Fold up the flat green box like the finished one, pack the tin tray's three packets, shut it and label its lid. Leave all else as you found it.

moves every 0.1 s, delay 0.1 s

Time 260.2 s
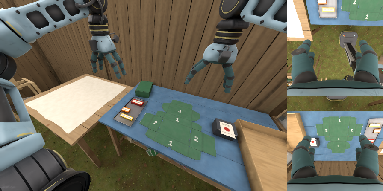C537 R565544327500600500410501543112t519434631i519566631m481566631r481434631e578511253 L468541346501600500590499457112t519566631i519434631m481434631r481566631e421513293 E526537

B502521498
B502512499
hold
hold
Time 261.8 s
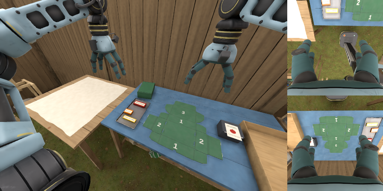C537 R564544328500600500410500543112t519434631i519566631m481566631r481434631e575511255 L467541347500600500590500457112t519566631i519434631m481434631r481566631e418513295 E526537

E444537
E418554
E409560
E423550
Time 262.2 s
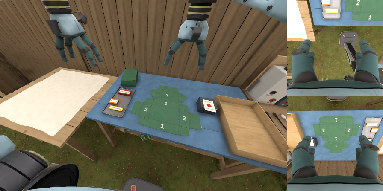C546 R538540340500600500402500521112t519434631i519566631m481566631r481434631e566507272 L440537336500600500598500479112t519566631i519434631m481434631r481566631e404510274 E513546

E452531
hold
hold
hold
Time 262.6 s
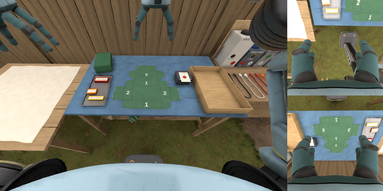C554 R514537347500600500400500499112t519434631i519566631m481566631r481434631e556504286 L419534321500600500600500501112t519566631i519434631m481434631r481566631e397507253 E500554

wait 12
R502501499
R504509503500496499500
R508528512501489497500
R513554523501478495500e510525520
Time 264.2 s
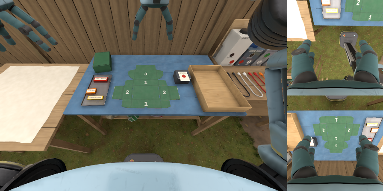C555 R513538347501600500400501498112t519434631i519566631m481566631r481434631e556505287 L418534321500600500600500501112t519566631i519434631m481434631r481566631e397507253 E500554

R517580531502466492500e517538528
R518600535503454491500e522551533
R515612535505444491500e525561531
R509614530508438492500e528568527
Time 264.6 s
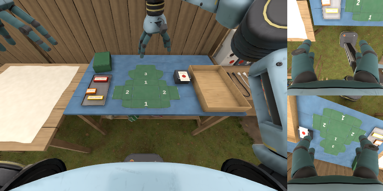C555 R518563357508600503408509463112t519434631i519566631m481566631r481434631e561516295 L418534321500600500600500501112t519566631i519434631m481434631r481566631e397507253 E500554

R503608523511436494500e530571520
R497594515513438495500e528569513
R494576509513445496500e526562505
R493556505513456497500e520551500 Le501501503
